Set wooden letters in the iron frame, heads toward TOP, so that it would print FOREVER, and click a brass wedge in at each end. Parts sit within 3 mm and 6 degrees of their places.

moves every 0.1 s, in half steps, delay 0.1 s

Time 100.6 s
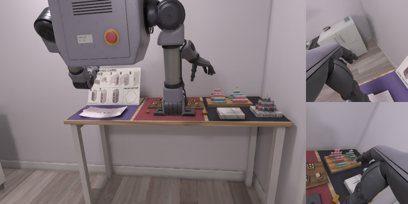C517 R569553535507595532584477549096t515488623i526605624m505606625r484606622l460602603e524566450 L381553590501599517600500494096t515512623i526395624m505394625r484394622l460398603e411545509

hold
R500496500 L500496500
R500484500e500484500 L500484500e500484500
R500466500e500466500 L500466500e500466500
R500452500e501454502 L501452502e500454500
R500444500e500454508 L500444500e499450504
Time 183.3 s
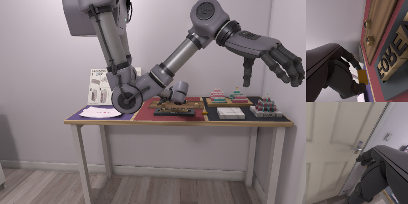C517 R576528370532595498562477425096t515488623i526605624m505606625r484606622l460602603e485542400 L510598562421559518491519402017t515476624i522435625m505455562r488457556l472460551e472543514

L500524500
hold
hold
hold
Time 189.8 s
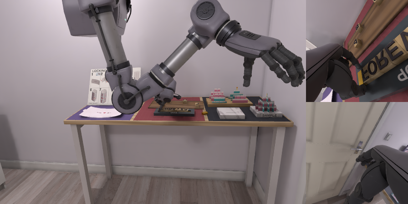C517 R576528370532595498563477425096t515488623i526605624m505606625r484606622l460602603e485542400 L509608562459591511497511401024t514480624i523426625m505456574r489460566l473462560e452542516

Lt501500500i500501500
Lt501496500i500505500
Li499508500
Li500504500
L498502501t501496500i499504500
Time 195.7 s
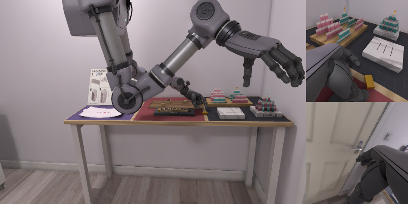C517 R576528370532595498563477425096t515488623i526605624m505606625r484606622l460602603e485542400 L576606554533578446422491439039t515491624i524417626m505457574r489460566l473462559e468538541

L508520485498502501500t500495500i499505500
L512528477t500492500i499508500
L512528479t500490500i499510500
L510522484t500491500i499511500
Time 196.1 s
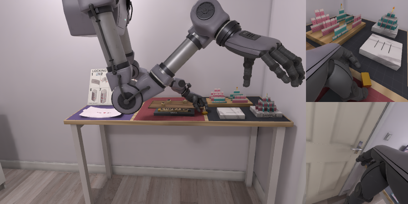C517 R576528370532595498563477425096t515488623i526605624m505606625r484606622l460602603e485542400 L578610550532577445421490439030t515485624i523423626m505457574r489460566l473462559e471538538

L507516487t500491500i499510500
L503508495t500492500i499505500
L501504497t500501500i500501500
Lt501496499i500507498m500500499r500500499l500500499
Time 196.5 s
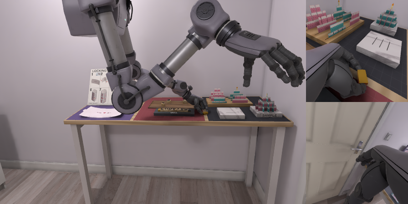C517 R576528370532595498563477425096t515488623i526605624m505606625r484606622l460602603e485542400 L579613548532577445421490439017t515477625i522432626m505457574r489460566l473462559e474539536

Lt501489497i499514495m500500497r500500497l500500497
Lt501485496i499515495
Lt502483496i499516495m500500497r500500497l500500498
Lm500500497r500500497l500500498
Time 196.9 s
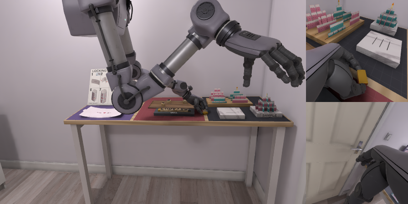C517 R576528370532595498563477425096t515488623i526605624m505606625r484606622l460602603e485542400 L579613548532578446421490439016t514477624i522435625m505457571r489460563l473462556e474539535

Lm500500497l500500498
Lm500500497r500500497l500500498
hold
L500498500m500500497r500499497l500499498
L500488500
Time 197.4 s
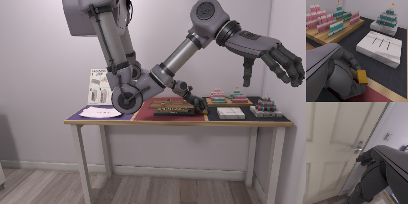C517 R576528370532595498563477425096t515488623i526605624m505606625r484606622l460602603e485542400 L579613548532578446421490439016t514477624i522435625m505457567r489460559l473462554e474539535

L500470500m500500497r500499498l500499498
L500446500
L499428503503506501500
L497426503514524506500m500499499r500498499l500499499
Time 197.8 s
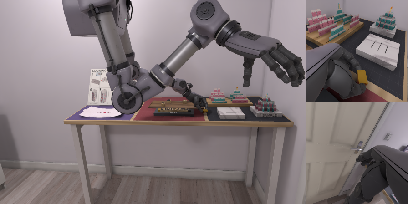C517 R576528370532595498563477425096t515488623i526605624m505606625r484606622l460602603e485542400 L579608548532578446421490439016t514477624i522435625m505457564r488459557l472461552e471539536

L492440502528542510500
L490462501536554510500
L487482500538558509500
L487494498539560505500
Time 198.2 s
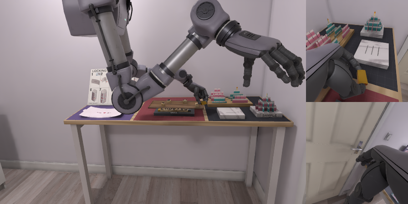C517 R576528370532595498563477425096t515488623i526605624m505606625r484606622l460602603e485542400 L577596549515588454409494459016t514477624i522435625m505456563r488457556l472460551e469537542

L486494496538558501500
L482498497539558496500
L481498500539558492500
L480498498538558488500
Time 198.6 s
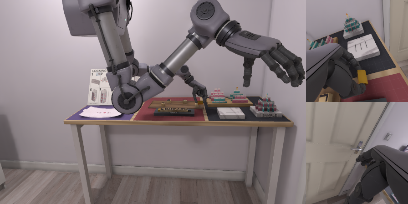C517 R576528370532595498563477425096t515488623i526605624m505606625r484606622l460602603e485542400 L573595549500598478400499499016t514477624i522435625m505456563r488457556l472460551e470536543

L478498496537558484500
L476498497534558481500
L475500499533558477500
L475500501530556474500
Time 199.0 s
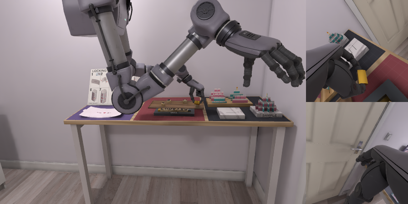C517 R576528370532595498563477425096t515488623i526605624m505606625r484606622l460602603e485542400 L569595550507600504408505540016t514477624i522435625m505456563r488457556l472460551e465536544

L473500500527558471500
L471502503523558468500
L472502504520558464500t505483496m500499500
L472502504516558464500
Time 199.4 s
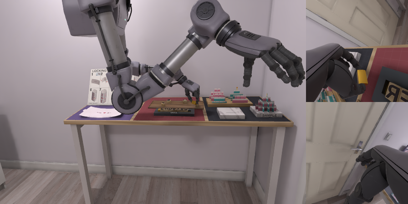C517 R576528370532595498563477425096t515488623i526605624m505606625r484606622l460602603e485542400 L564595550531594515433510574016t514477624i522435625m505456563r488457556l472460551e457533550

L471504507512558463500
L472506511509558462500
L473508513505558461500
L476518512499554465500t502483496
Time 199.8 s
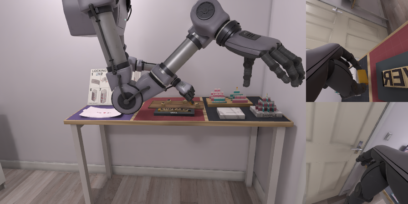C517 R576528370532595498563477425096t515488623i526605624m505606625r484606622l460602603e485542400 L559595551559580506472514595017t516477624i522435625m505455563r488457556l472460551e453525562

L482528510497546470500
L489534505497530478500
L494532500497514490500
L497522499
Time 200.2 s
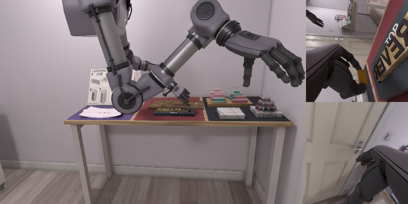C517 R576528370532595498563477425096t515488623i526605624m505606625r484606622l460602603e485542400 L556600552574565484506517598017t515477624i522435625m505455563r488457556l472460551e461524565

L500508500500502500500
hold
hold
L500502500
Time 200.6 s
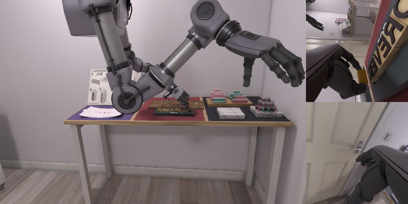C517 R576528370532595498563477425096t515488623i526605624m505606625r484606622l460602603e485542400 L556602552575564482508517598017t515477624i522435625m505455563r488457556l472460551e463525563

L500504500503500501500
L502508499504502501500
L502510499
L500510500
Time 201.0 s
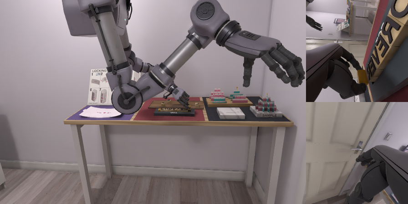C517 R576528370532595498563477425096t515488623i526605624m505606625r484606622l460602603e485542400 L556603552574565483509515598017t515477624i522435625m505455563r488457556l472460551e464526562

L498512501
L500512500
L502510499
L500510500
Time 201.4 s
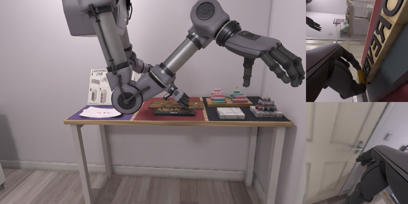C517 R576528370532595498563477425096t515488623i526605624m505606625r484606622l460602603e485542400 L556606552574565483509515598017t515477624i522435625m505455563r488457556l472460551e465527561

L498510501
L500510500
L500506500
L500504500
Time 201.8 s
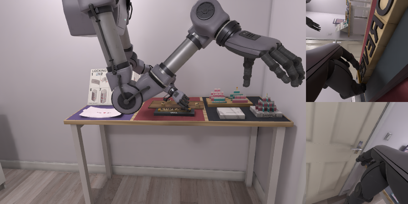C517 R576528370532595498563477425096t515488623i526605624m505606625r484606622l460602603e485542400 L556608552574565483509515598017t515477624i522435625m505455563r488457556l472460551e467528560

hold
hold
hold
L500502500499500498500t501492498i499508498
L500502500499500496500t501500500i500501500
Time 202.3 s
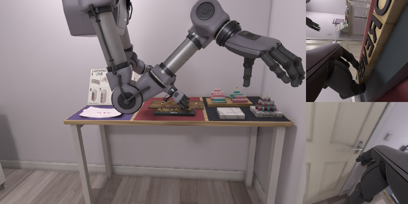C517 R576528370532595498563477425096t515488623i526605624m505606625r484606622l460602603e485542400 L556608552574565483509515598017t514476624i522435625m505455563r488457556l472460551e467528560

Lt500501500i500499500
hold
Lt501501500
L500498500501500502500t501502500i500499500
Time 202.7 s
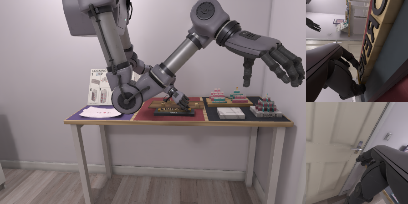C517 R576528370532595498563477425096t515488623i526605624m505606625r484606622l460602603e485542400 L556608552575564483509515598019t513478624i522433625m505455563r488457556l472460551e467528560

L503482501502500512500t501506500i500495500m500500501
L506466506504500526500t501510500i501489500m500501505r500502504l500501504
L513464527507500542500t501511500i501488500m500500506r500501505l501503505
L519476547510500553500t501510500i501488500m500500506r500501505l501502506
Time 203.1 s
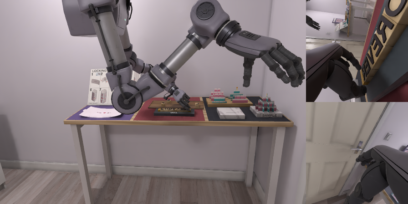C517 R576528370532595498563477425096t515488623i526605624m505606625r484606622l460602603e485542400 L556605553569570484508515599027t514483624i523427626m505455565r488457557l472460552e465527561

L519488548509498550500t501507500i501491500m500500505r500501505l500501505
L513496536505498536500t500504500m500501504r500501505
L506500519502500520500m500501503r500501504l500500502
Lm500501502r500501502
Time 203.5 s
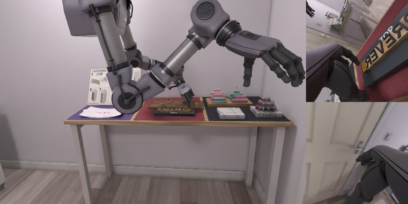C517 R576528370532595498563477425096t515488623i526605624m505606625r484606622l460602603e485542400 L558603561543589488503511599044t515493624i524414626m505456572r489459564l473463558e475525562

hold
Lm500500501
L500502500
L499508498
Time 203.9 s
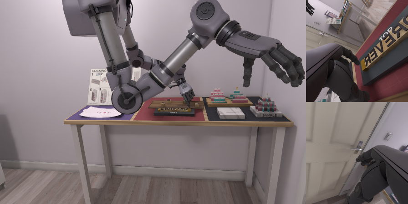C517 R576528370532595498563477425096t515488623i526605624m505606625r484606622l460602603e485542400 L558603562541591489503511599044t515494624i524414626m505457574r489460566l473463559e477525562

L497516497502500499500
L497518497
L499518498
L502518499
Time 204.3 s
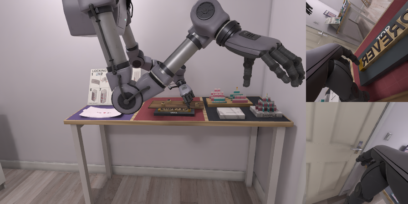C517 R576528370532595498563477425096t515488623i526605624m505606625r484606622l460602603e485542400 L558605562541591489503510599044t515494624i524413626m505456574r489460566l473463559e478526561

L500526500
L499534498i500504501
L498540494
L498540492i499507501
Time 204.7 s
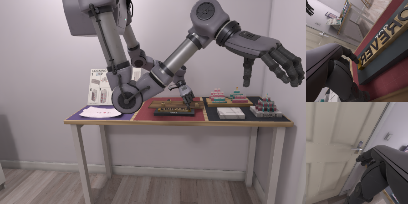C517 R576528371532595499563477425096t515488623i526605624m505606625r484606622l460602603e485541400 L558606563541590487504513599047t515494624i525409625m505456574r489460566l473463559e481526560

Li499509502
Li499511502
Li499512502
L498534486t500498500i499509501
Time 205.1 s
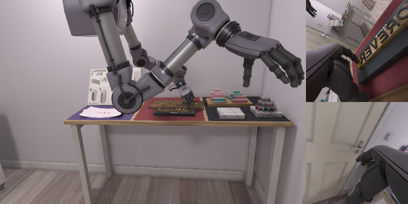C517 R576528371532595499563477425096t515488623i526605624m505606625r484606622l460602603e484542400 L558607563540590484505516599047t515494624i525408625m505456574r489460566l473463559e483525560

L498522486t500495500i499510501
L498508486t500492501i499512501
L497496478t500490501i499514501
L496488468t500499500i500504500
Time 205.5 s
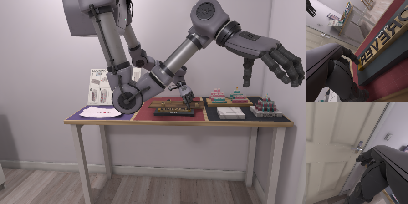C517 R576528370532595498563477425096t515488623i526605624m505606625r484606622l460602603e485542400 L558606562540590485504515599040t515490624i524413625m505456574r489460566l473463559e481526560

L495490456t500495499i499507499m500500498r500500499l500500499
L493498452t501488498i499511498m500500497r500500497l500500497
L494514462t501483498i499516498m500500497
L498524480t500504501i500499501m500500502r500500502l500500502
